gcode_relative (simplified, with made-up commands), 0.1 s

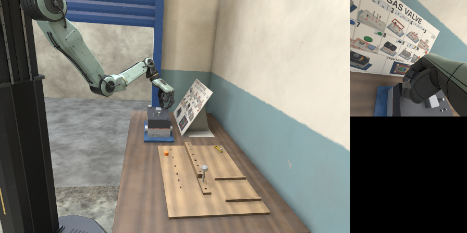R 394 554 939, 0 1 -100, 99 -16 0, 15, tips 18 37 148, 31 71 151, 7 71 149, -13 51 67. Base. Camera 748 -782 1343, -20 92 -32, 97 23 7

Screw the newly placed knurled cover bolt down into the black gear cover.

G91 G1 X0.0 Y0.0 Z0.0 A-0.1 B-0.1 C-7.8 S0.2
